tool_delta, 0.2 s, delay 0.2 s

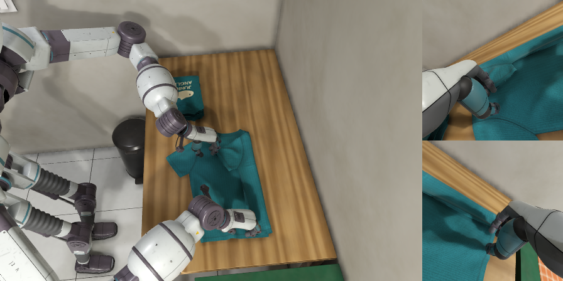R 68 1139 424, -1 100 0, 100 1 7, 28, tips 22 34 153, 30 83 155, 6 83 155. L -53 1142 757, 1 100 -1, -94 1 -33, 29, tips 22 -33 153, 30 -82 154, 6 -82 154. Base. Camera 1181, -2 81 58, 100 3 0

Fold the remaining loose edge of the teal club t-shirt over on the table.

R500466472500500500500t500499500i500501500m500500500 L495527470500500500501t500500500m500500500 B500500500
